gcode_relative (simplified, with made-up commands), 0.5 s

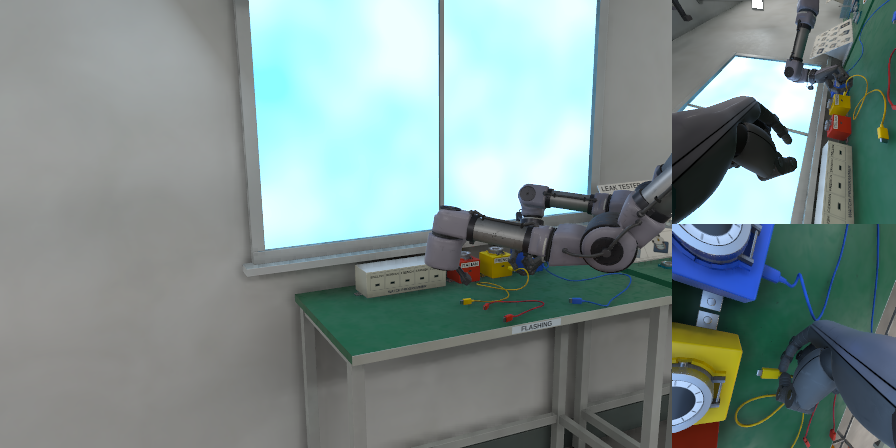R 502 -407 35, 56 47 -68, -74 -8 -66, 0, tips 14 38 109, 21 51 110, 5 45 63, -12 43 56, -28 40 51. L 624 -67 183, 55 -68 -49, 40 73 -56, 9, tips 15 -30 125, 22 -64 125, 5 -44 74, -11 -40 66, -27 -38 59. Base. Camera 244 1328 555, 43 -88 -21, -90 -43 -4

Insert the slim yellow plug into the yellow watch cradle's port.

T1 G91 G1 X14.7 Y-16.4 Z-3.8 A-2.9 B4.5 C1.8 S0.0
T1 M100 (thumb) 0.0 0.7 0.1
T2 G91 G1 X0.0 Y0.0 Z0.0 A0.0 B0.0 C0.0 S8.8
